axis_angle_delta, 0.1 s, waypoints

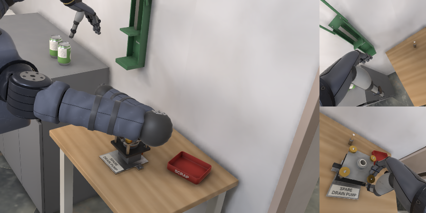R 454 -174 133, 0 1 -100, 95 -31 -1, 28, tips 15 26 124, 23 68 125, 6 68 125, -10 40 66, -22 39 60. L 478 181 403, 0 0 -100, -100 0 0, 96, tips 15 12 123, 21 -106 124, 4 -106 125, -13 -107 122, -28 -104 102. Camera -303 -1082 958, 61 62 -50, 76 -64 12

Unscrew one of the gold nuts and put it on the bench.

right position: -0.1 0.0 0.0; rotation: -0.01 0.01 -1.00 49.4; gripper: 2.7; thumb: 0.1 0.1 0.0; index: 0.1 -0.1 0.0; middle: 0.0 0.0 0.0; ring: 0.0 0.0 0.0; little: 0.0 0.0 -0.1
left position: 0.1 0.0 0.1
